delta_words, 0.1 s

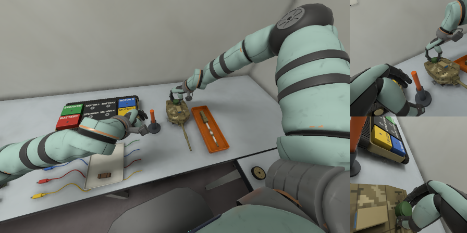R 32 458 463, 0 100 0, -83 0 55, 24, tips 12 19 104, 17 56 105, 3 55 105. L -86 370 245, 42 89 19, 27 8 -96, 47, tips 13 -10 104, 17 -69 106, 3 -69 105. Base. Head -22 43. Camera 1321, 5 79 61, 100 -6 0

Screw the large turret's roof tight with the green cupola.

R left 1 up 1 near 1 cw 8 close 15t504522493i500485495m501492497 L right 0 open 1t500501500i500501500m500501500 B500500500
